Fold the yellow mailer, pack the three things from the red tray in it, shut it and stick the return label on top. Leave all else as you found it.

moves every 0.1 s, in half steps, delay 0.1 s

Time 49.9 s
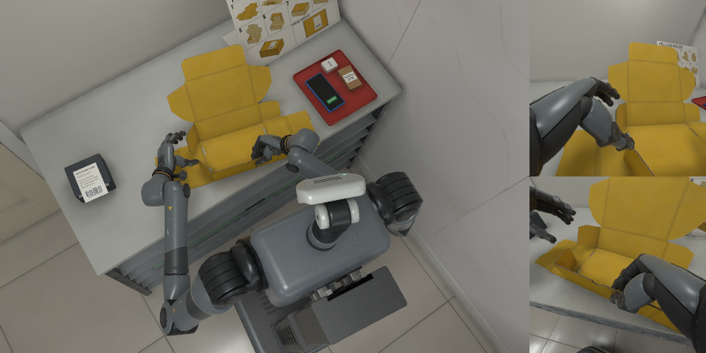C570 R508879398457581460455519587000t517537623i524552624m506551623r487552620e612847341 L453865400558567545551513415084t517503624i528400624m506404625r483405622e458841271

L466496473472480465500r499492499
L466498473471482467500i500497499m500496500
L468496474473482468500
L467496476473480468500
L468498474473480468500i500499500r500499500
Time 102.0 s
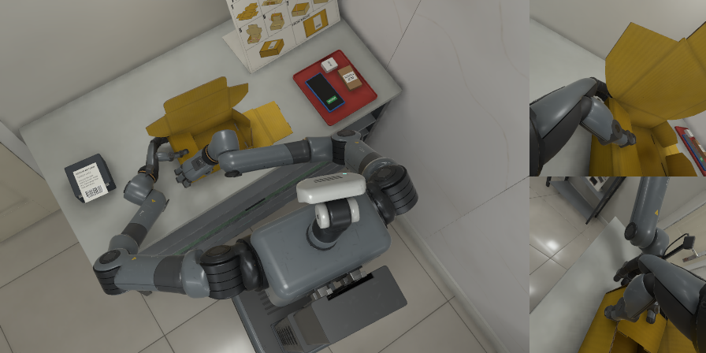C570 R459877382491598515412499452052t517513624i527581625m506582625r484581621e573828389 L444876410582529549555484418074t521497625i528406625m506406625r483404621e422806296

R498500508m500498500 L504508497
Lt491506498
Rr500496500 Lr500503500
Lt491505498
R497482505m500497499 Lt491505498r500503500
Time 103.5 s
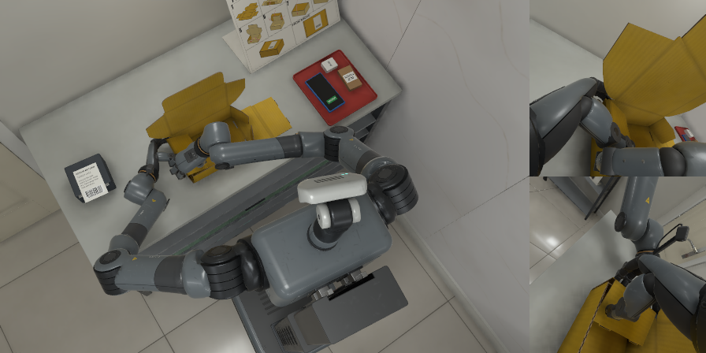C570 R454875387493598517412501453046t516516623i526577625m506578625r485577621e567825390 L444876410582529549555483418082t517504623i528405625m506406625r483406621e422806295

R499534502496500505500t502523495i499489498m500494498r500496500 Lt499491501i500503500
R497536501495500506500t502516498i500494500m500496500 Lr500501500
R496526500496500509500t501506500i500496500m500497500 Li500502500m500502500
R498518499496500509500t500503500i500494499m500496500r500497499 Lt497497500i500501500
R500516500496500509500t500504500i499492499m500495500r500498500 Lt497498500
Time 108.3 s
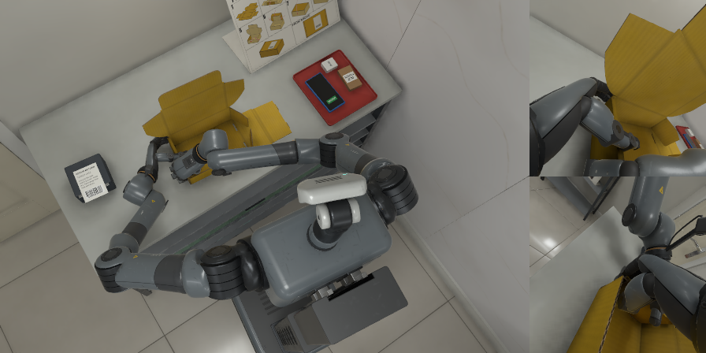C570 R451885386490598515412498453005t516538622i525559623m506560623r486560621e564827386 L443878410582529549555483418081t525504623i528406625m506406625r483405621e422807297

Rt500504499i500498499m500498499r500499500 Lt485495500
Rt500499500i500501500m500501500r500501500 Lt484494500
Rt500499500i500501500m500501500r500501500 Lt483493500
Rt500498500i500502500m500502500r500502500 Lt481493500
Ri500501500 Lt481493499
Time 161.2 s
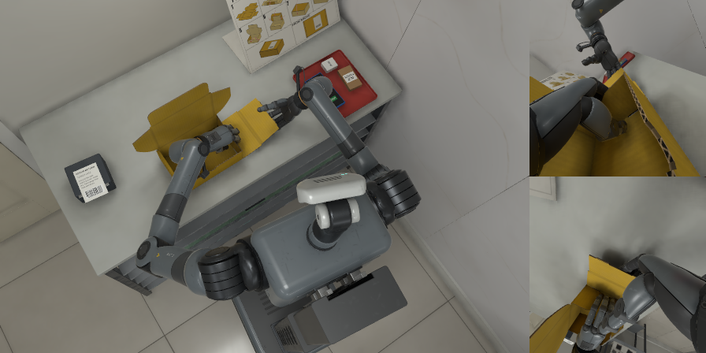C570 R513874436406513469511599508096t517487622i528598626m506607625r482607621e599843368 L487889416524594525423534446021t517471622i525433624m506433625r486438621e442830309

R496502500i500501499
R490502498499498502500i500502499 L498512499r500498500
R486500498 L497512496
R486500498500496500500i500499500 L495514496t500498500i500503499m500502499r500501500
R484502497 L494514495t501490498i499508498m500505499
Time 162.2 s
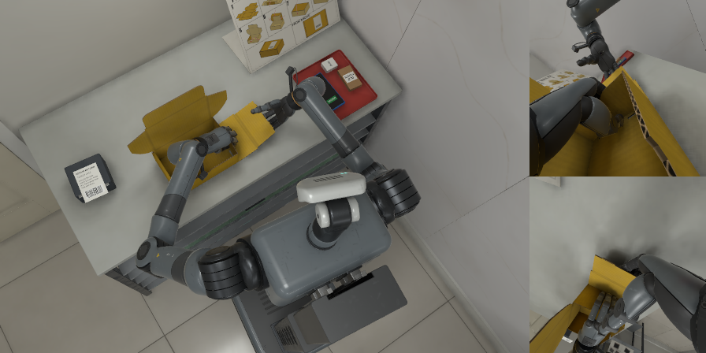C570 R507874434407513466511599508096t517487622i528598626m506607625r482607621e596843369 L485891415524594524423534446000t517457619i524443622m506441622r486442620e441830308

R475468493489500515500i500495501 L501502498t501494498i500504499m500502500r500499500
R476462489487500518500i500497501 L504502500t501500500i500499500m500499500
R474460485489500519500 L508502502t500501500i500497500m500498500r500497500
R468462478491500515500 Li500496500m500497499r500497500
R474480481493500510500i500498500 L510504502t500500499i500495501m500496500r500497500
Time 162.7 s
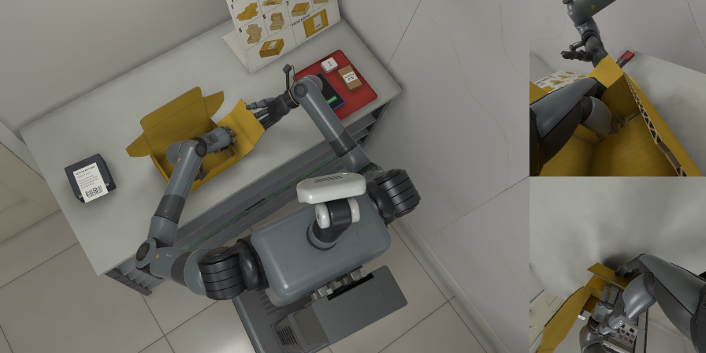C570 R501865432406497465497600499096t517487622i528596626m506607625r482607621e593844369 L485890415524594525423534446001t517461621i524446620m506442622r486440620e441830308

R486506491i500499500 L512504503t500500499i501493502m500494501r500497500
R496526498499498502500i500502499r500499501 L513504506t500512501i502482504m500484504r499490501
R498532499501500498500 L514504507t500517503i502476505m500481505r499489501
R496526498501500498500i500503500 L513502506500500500500t500518503i502473505m500481505r499490501
R495514496i500501500r500498501 L512504503t500517503i502475504m500483504
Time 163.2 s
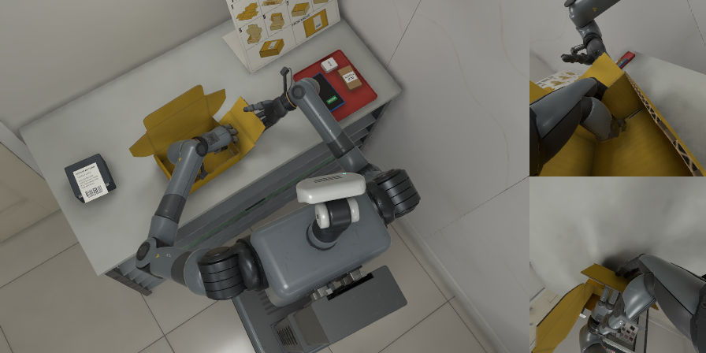C570 R499868431406497465497600498096t517487622i528597625m506607625r482608621e592844368 L486889416524594525423535446020t517470621i525435622m506432623r485429621e441830308

L510508502t500515502i502478502m500487502
R495502497 L510510502t500514502i502481501m500490502
Ri500497501r500497501 L504488502497498501500t500516501i502479500m500490501r500496500
Ri500496501r500496501 L491448496496494503500t500522499i502475498m500486500r499491500
L489410495495494506500t500515499i502477497m500491499r499490500
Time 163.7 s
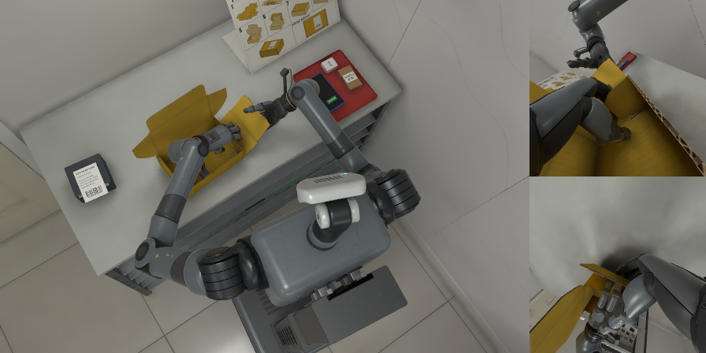C570 R499869431406497465497600499096t517487622i528599625m506607625r482608621e592844368 L486886416524594525424534445058t517488624i527413625m506415626r485424621e441829308

Ri500499500r500499500 L493390497491498514500t500502500i500495499m500501499
Ri501507499r500501499 L485410491487500518500t500491500i499510501m500508499r500505500
Ri501506499 L460456472484500519500t500487500i498518502m500512500r501509500
Ri501507498 L436498457484500519500t500488500i498516501m500512500r501512500
Ri500504499r500501500 L429518454487500518500t500489500i499514500m500512500r501511500
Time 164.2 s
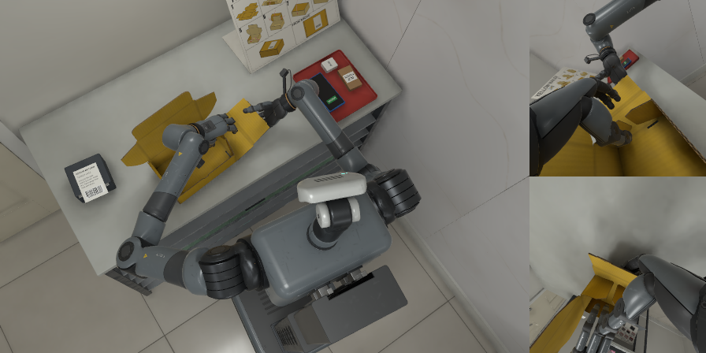C570 R499869430406496465496600498096t517487622i529603624m506607625r482607621e591844368 L479866411510598515421517441057t517488623i527412625m506418625r485423621e432820306

L431530454489500515500t500490500i499512500m500512500r500505500
L438544458490500511500t500491500i499512500m500505500r500505500
L445556461492500507500t500493500i499511500m500505500
R502500501 L448562465494500508500t500499500i500501500
L453568469t500490498i500505499m500507499
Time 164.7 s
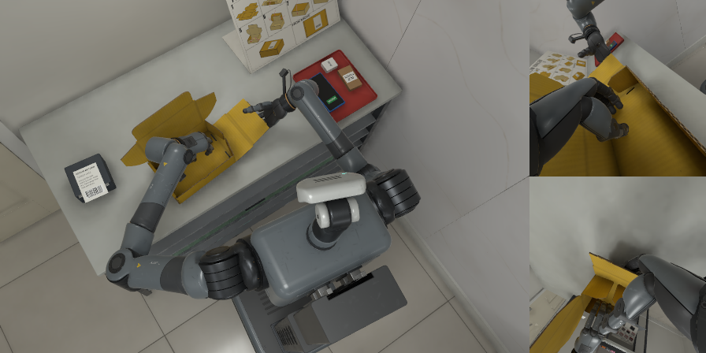C570 R499869430406496465496600498096t517487622i529606623m506607625r482608621e591844368 L461877399499600507420503440028t517475624i526431625m506431625r486433621e427816298

L465576475498500504500t500498500i500503500m500502500
L481564484t500493498i500506499m500501499
L492532494t500503501i500500501m500498501
Rr500498501 Li500500501
Rr500497501 Lt500501500i500499500m500500501
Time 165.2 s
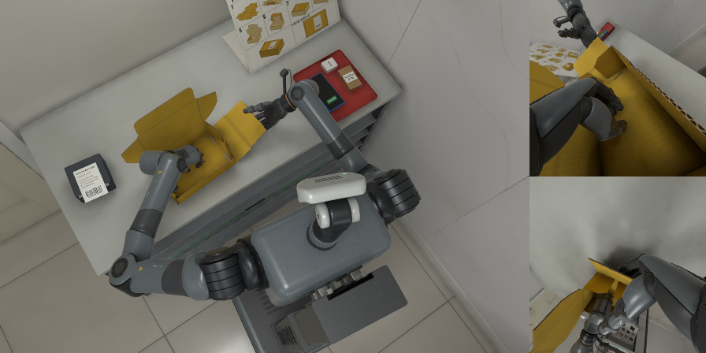C570 R499869430406496465496600498096t517487622i529606623m506608625r482609620e591844368 L455890395497600506420501440020t517470623i525434624m506434625r486433621e429818295

Lt500495499i500501500m500502499
Lt500496500
Rr500497501 Lt500498500i500501500m500501499
Lt500501500i500499500
Lt500502500m500499500
Rr500497501 Li500499501
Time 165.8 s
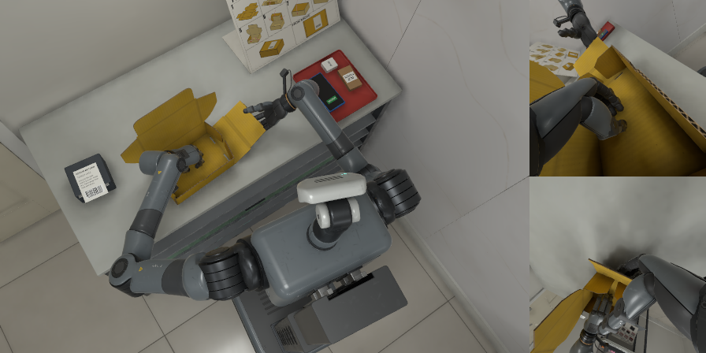C570 R499869430406496465496600498096t517487622i529606623m506607625r482608621e591844368 L455890395497600506420501440017t517469623i525435624m506435624r486433621e429818295

Lt500502501
hold
hold
Lt500502500
hold
hold
hold
Lt500502501i500497501
Rr500498500
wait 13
Rr500499501
hold
hold
hold
hold
hold
hold
hold
hold
Rr500498500
hold
hold
Rr500499500
hold
hold
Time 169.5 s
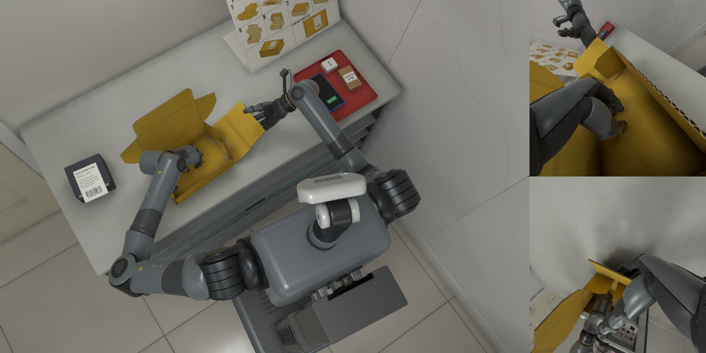C570 R499869430406496465496600498096t517487622i529606623m506607625r482607621e591844368 L455890395496600506420501440018t517470623i525437624m506434624r486433621e429818295

hold
hold
hold
hold
hold
hold
hold
hold
hold
hold
hold
Rr500498501
hold
hold
hold
hold
hold
hold
hold
hold
hold
Rr500499501
hold
Rr500499500
hold
hold
hold
hold
hold
hold
hold
hold
hold
Rr500498500
hold
hold
hold
Rr500499501
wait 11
Rr500498500
hold
hold
hold
hold
hold
Rr500499501
hold
hold
hold
hold
hold
hold
hold
hold
hold
hold
Rr500498500
hold
hold
hold
hold
hold
Rr500499500
hold
hold
hold
Rr500499501
hold
hold
hold
hold
hold
hold
hold
hold
hold
Rr500498500
hold
hold
hold
hold
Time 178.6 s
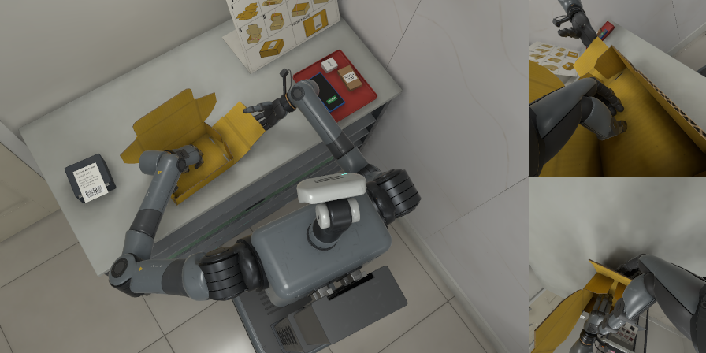C570 R499869430406496465496600498096t517487622i529606623m506607625r482607621e591844368 L455890395496600506420501440018t517470623i525437624m506434624r486433621e429818295

hold
hold
Rr500499501
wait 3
R504502502 L504512502498502499500
R509502504500502500500 L508512506
R518502508500506500500 L516512512500504500500
R527500513500506500500 L524512520500506500500
R537500515498508499500r500499500 L531514528500508500500
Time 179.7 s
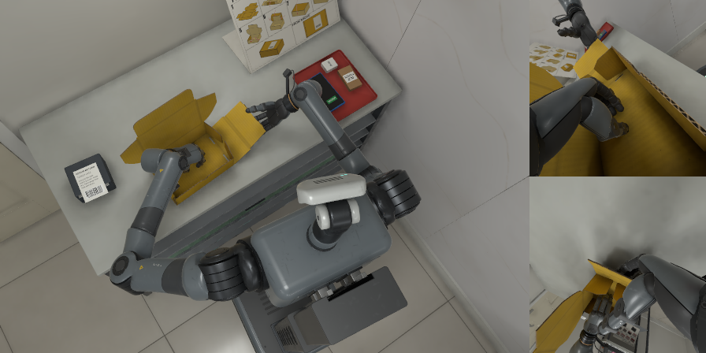C570 R502869431406496467496600499096t517487622i529606623m506607625r482607621e593844367 L456890396496600505419500441025t517476624i525436624m506434624r486433621e429818297

R545502517498510499500 L539514534501510498500
R549504518500510500500 L543514536501512498500e515508544
R549502518500510500500 L543514536499512497500
R544502519499510502500 L541514535499510497500
R541502517499510502500 L539514534501510498500
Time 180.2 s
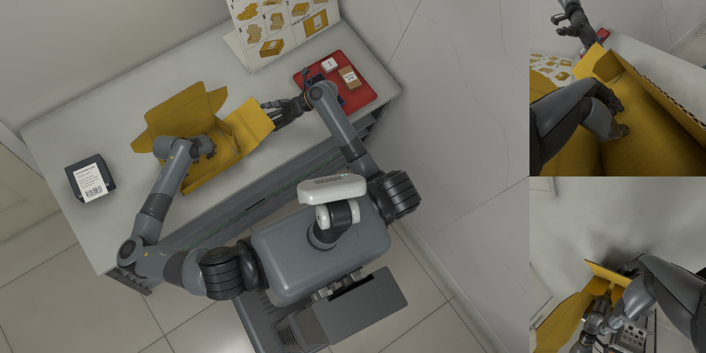C570 R514869435403496476497600499096t517487622i529606623m506607625r482606621e599845364 L465890405496600505414499449026t516479624i525437624m506434624r486433621e432820307

R535500514500508500500 L536514528501508498500
R530502512498506499500 L529514522502508496500
R522502510498504499500 L521514516
R513502506r500500499 L515514511501504498500
R505500504
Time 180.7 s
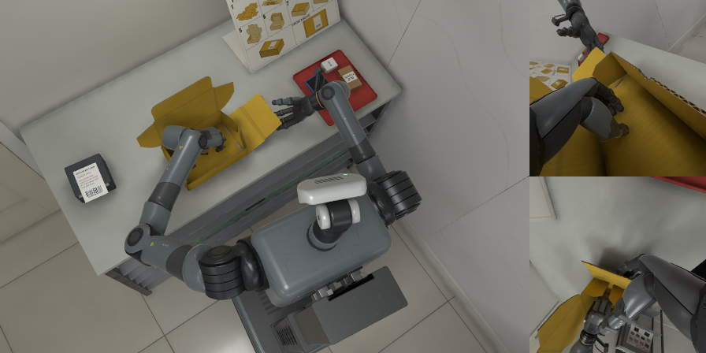C570 R522869438402496482496600499096t517487622i529606623m506607625r482606621e603845361 L472890411496600506411500455025t516477624i525437624m506434624r486433621e436821315

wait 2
Rr500500501
hold
Rr500499501
R497502501500502500500
L501514498
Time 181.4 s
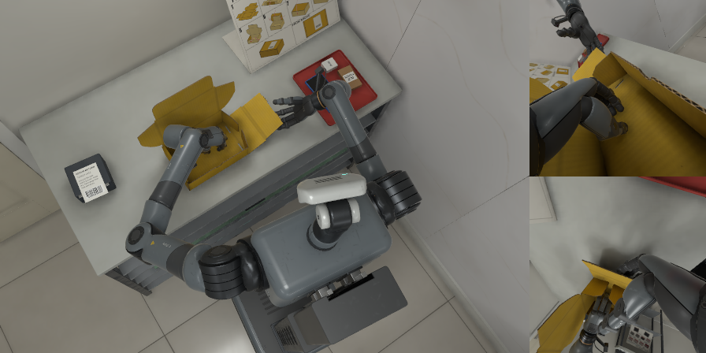C570 R523869439402496482496600499096t517487622i529606623m506607625r482608621e603845361 L473890412497600506411500455022t516474624i525437624m506434624r486433621e436821316

R497502501r500498501
hold
hold
hold
hold
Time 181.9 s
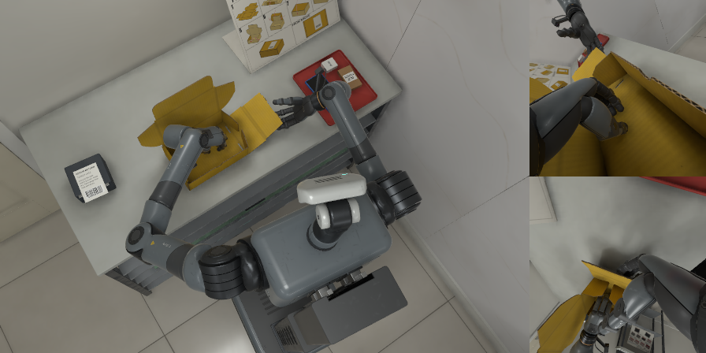C570 R523869438402496483496600499096t517487622i529606623m506607625r482607621e603845361 L473890412497600506411500455022t516474624i525437624m506434624r486433621e436821316

hold
hold
hold
Rr500498500
hold
hold
Rr500499500
hold
hold
hold
hold
hold
hold
hold
Rr500500501
hold
hold
Rr500499500
hold
hold
hold
hold
hold
Rr500499500
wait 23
Rr500499500
Rr500499500
Rr500500501 L503496499
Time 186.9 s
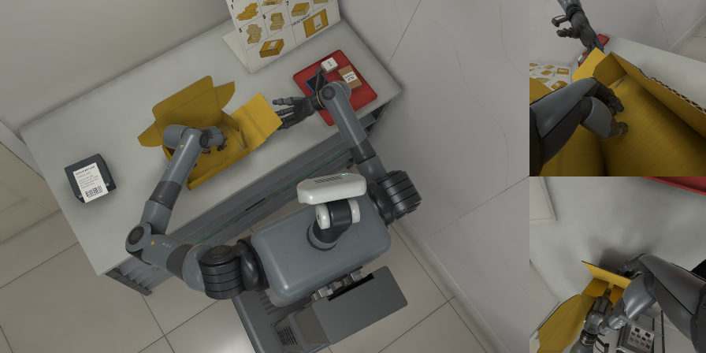C570 R523869438402496483496600499096t517487622i529606623m506607625r482607621e603845361 L473890412497600506411500455022t516474624i525437624m506434624r486433621e436821316

Rr500500501 L504454500499498497500
L513422506504494491500t500501500i500498500m500499501
Rr500500499 L532426513510486483500t500501500
L549454514515480476500
L553472518516478475500
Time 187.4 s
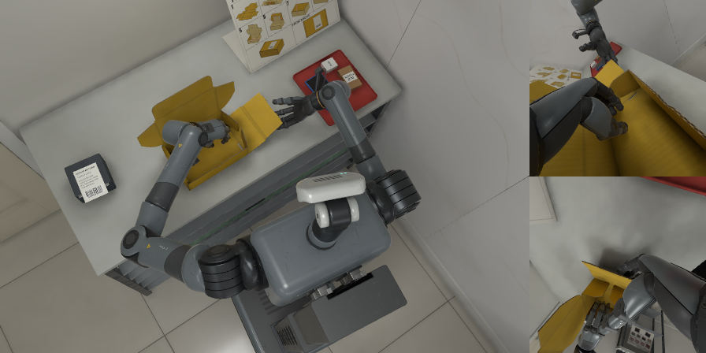C570 R523869439402496483496600499096t517487622i529606623m506607625r482607621e603845361 L478877414505599511414510449023t517473624i525434625m506433625r486433621e434820314

L545484517513480477500
L524492509508488488500
Rr500499501
hold
L500500500
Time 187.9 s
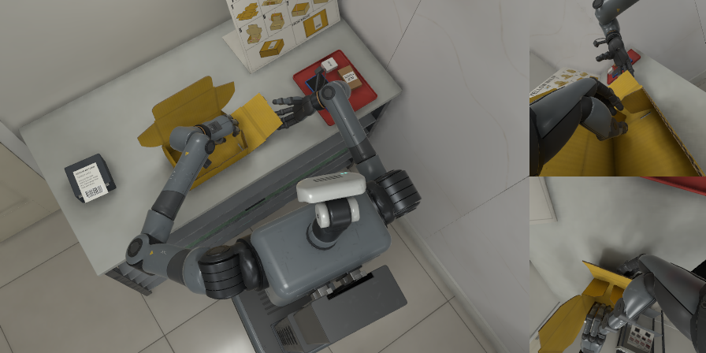C570 R523869439402496483496600499096t517487622i529606623m506607625r482608621e603845361 L486874416515597520423524441024t517473624i525433625m506433625r486433621e436824309

hold
hold
R501500498
L500500500
Rr500499500
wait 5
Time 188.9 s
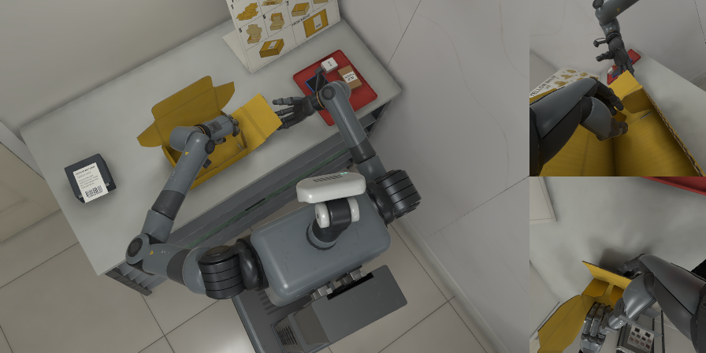C570 R523869439402496483496600499096t517487622i529606623m506607625r482607621e603845361 L486874417515597520423524441024t517473624i525433625m506433625r486433621e436824309

hold
Li500499500
Lt500509502i501488501m500495501r500498500
Lt499530501i503471499m500481501r499488501
Lt500548493i505453491m500456494r497466498
Lt501549485i505451483m500450487r495450489
Lt501537482i503468485m500458483r495454485
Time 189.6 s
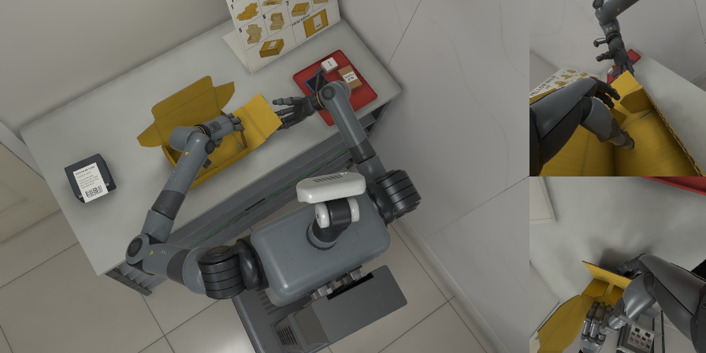C570 R523869439402496483496600499096t517487622i529606623m506607625r482607621e603845361 L486874417515597520423524441093t516509623i529396621m506403624r484411622e436824309

Li502483489r497471487
Lt500508493i501493495m500489493
Lt500503497m500495497r499493495
Lt500501498
Li500500499m500499499
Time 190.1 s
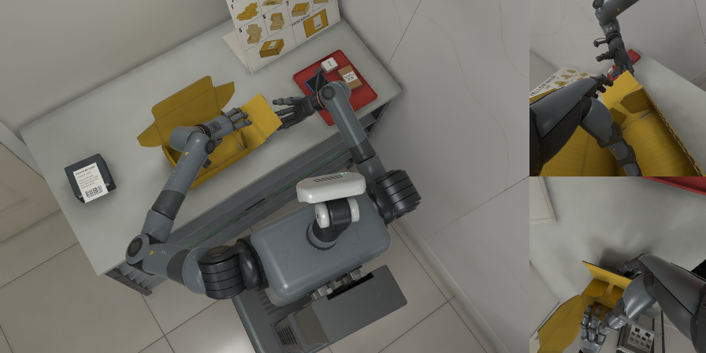C570 R523869439402496483496600499096t517487622i529606623m506607625r482607621e603845361 L486874417515597520423524441096t517536607i532370607m506369608r480371606e436824309

hold
hold
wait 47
L500526500502500496500
L501552498503500495500
L501562498504500495500
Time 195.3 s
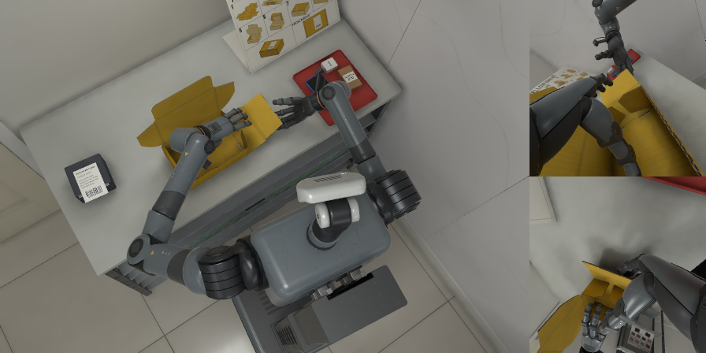C570 R523869439402496483496600499096t517487622i529606623m506607625r482607621e603845361 L486878417517596520423526441096t517537606i532370606m506369608r480370604e437825309

L500556500504500497500
L501546498504500497500
L499536497504500497500
L501520498
Rr500501500
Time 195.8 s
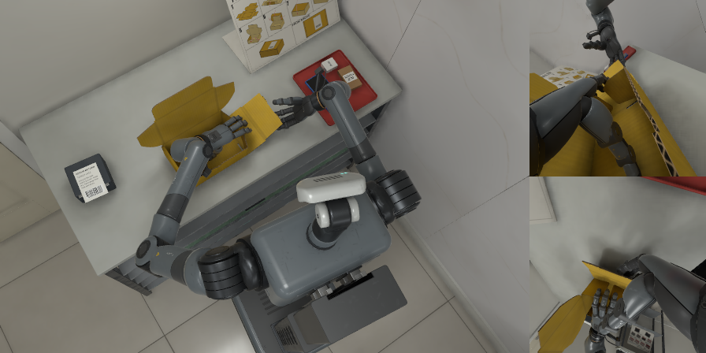C570 R523869438402496483496600499096t517487622i529606623m506607625r482607621e603845361 L486889417519595523424530442096t517537606i532370606m506369608r480370604e441829309

Rr500500501
Rr500499500 L498508499
Rr500499500
Lt501500500
hold
hold
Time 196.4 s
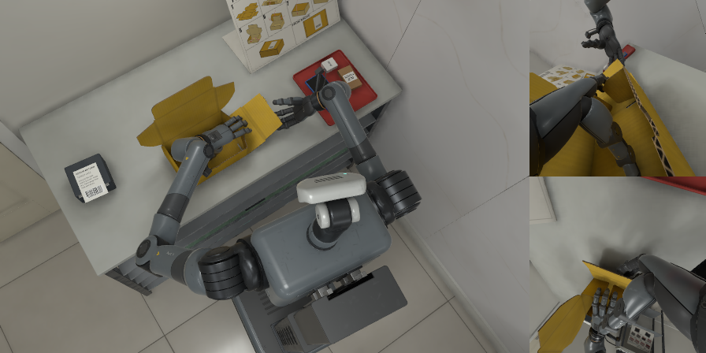C570 R523869438402496483496600499096t517487622i529606623m506607625r482607621e603845361 L486889417518596523424528442096t517537606i532370606m506369608r480370604e441829309

Rr500499500 Lt502500500
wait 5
R481502507503490493500 L497508496t501498502i500502502m500502502r500502502
R463502514507480486500 L494510493503500495500t500497502i500501501m500501500r501505505
R453504516508476484500 L492508494503500493500t500491506i500505503m500503501
R454504509506478487500 L490508493503500493500i500504503r500504503
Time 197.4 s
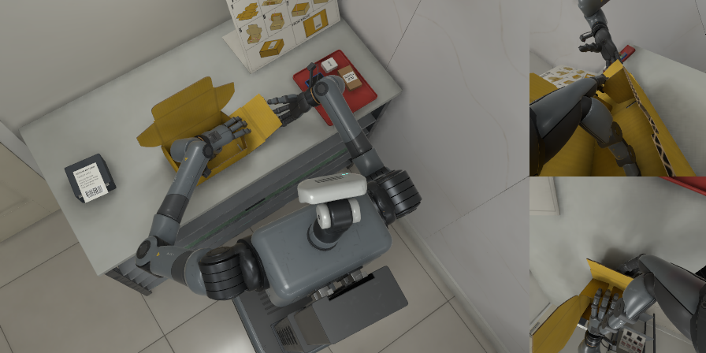C570 R518869440404503473503600502096t517487622i529606623m506607625r482607621e601844366 L485889416519595523424529442096t516537606i532372607m506370608r480373607e441829309

R457500498502486496500 L491506491504500491500t500491507i500505503m500503502r500503502
R462496487497494505500 L493506492507500490500t500494504i500502502r500503502
R466486482492498512500 L494508495t500497502m500501502r500503502
R471474482489500515500 Lm500501501r500501501
R469472481489502515500 Lt500497502i500501501m500501501
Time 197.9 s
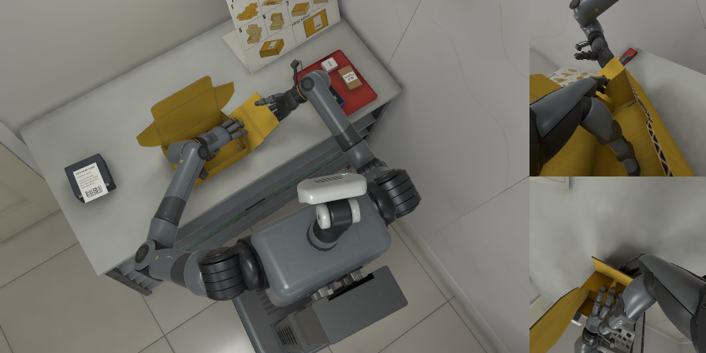C570 R508867437407501464500600501096t517487622i529606623m506607625r482607621e595842372 L484888415522594526425533442096t516532610i531376611m506373610r480377610e440829306

R469480481490500513500r500499501 Lt500497503m500502501
R479488488493500510500 Lt500496503i500502501r500501501
Lt500495504i500502501m500502501
R496500500 L499512497t500493505i500503502m500502502
Lt500493505r500501500
